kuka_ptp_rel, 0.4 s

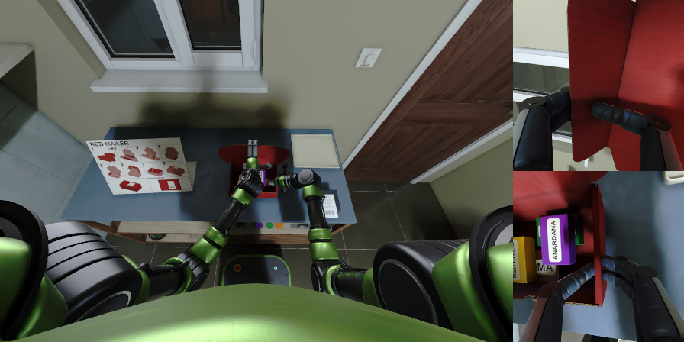R joints -2 -4 97 51 -76 79, 508 -99 73, 34 17 -92, 4 -99 -16, 5, tips 0 -11 144, 12 11 145, -12 11 145. L joints -32 -2 100 -35 -50 43, 623 20 255, 99 -1 13, 13 0 -99, 0, tips 0 1 118, 12 -14 131, -12 -15 131. Torso joints 722. Base. Camera 97 1 911, 50 0 -86, 1 -100 0

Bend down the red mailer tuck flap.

R: PTP_REL {A1 -0.01, A2 -0.05, A3 0.08, A4 -0.01, A5 0.00, A6 0.02}
R: GRIP(0.0)
R: SET_thumb({thumb_x 0.0, thumb_y 1.1, thumb_z -1.1})
R: SET_index({index_x 0.0, index_y -1.2, index_z -0.9})
R: SET_middle({middle_x 0.0, middle_y -1.1, middle_z -0.8})
L: PTP_REL {A1 0.86, A2 1.95, A3 -10.07, A4 -7.14, A5 8.44, A6 8.32}
L: SET_thumb({thumb_x 0.0, thumb_y -4.2, thumb_z -0.4})
L: SET_index({index_x 0.0, index_y 2.7, index_z -0.1})
L: SET_middle({middle_x 0.0, middle_y 3.2, middle_z 1.0})
